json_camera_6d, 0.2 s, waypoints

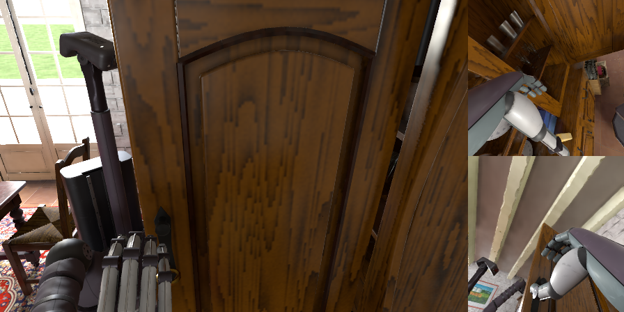R -138 139 393, -16 -57 80, 15 -82 -56, 60, tips 15 4 140, 21 79 140, 4 80 140, -12 81 136, -27 83 121. L 32 -189 1035, 0 90 44, -68 -33 65, 114, tips 15 24 137, 21 -109 141, 4 -109 141, -13 -110 136, -28 -111 118. Camera 1807, 0 -90 -44
{"right": {"position": [-0.138, 0.139, 0.393], "rotation": [-0.977, -0.031, -0.213, 0.147, -0.818, -0.556], "gripper": 0.060, "thumb": [0.015, 0.004, 0.140], "index": [0.021, 0.079, 0.140], "middle": [0.004, 0.080, 0.140], "ring": [-0.012, 0.081, 0.136], "little": [-0.027, 0.083, 0.121]}, "left": {"position": [0.032, -0.189, 1.035], "rotation": [-0.730, 0.301, -0.614, -0.684, -0.325, 0.653], "gripper": 0.114, "thumb": [0.015, 0.024, 0.137], "index": [0.021, -0.109, 0.141], "middle": [0.004, -0.109, 0.141], "ring": [-0.013, -0.110, 0.136], "little": [-0.028, -0.111, 0.118]}}

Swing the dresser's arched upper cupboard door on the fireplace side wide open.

{"right": {"position": [-0.137, 0.138, 0.394], "rotation": [-0.977, -0.032, -0.213, 0.148, -0.818, -0.556], "gripper": 0.060, "thumb": [0.015, 0.004, 0.140], "index": [0.021, 0.079, 0.140], "middle": [0.004, 0.081, 0.140], "ring": [-0.012, 0.081, 0.136], "little": [-0.027, 0.083, 0.120]}, "left": {"position": [0.032, -0.189, 1.035], "rotation": [-0.730, 0.301, -0.614, -0.684, -0.324, 0.654], "gripper": 0.114, "thumb": [0.015, 0.024, 0.137], "index": [0.021, -0.109, 0.141], "middle": [0.004, -0.109, 0.141], "ring": [-0.013, -0.110, 0.136], "little": [-0.028, -0.111, 0.118]}}
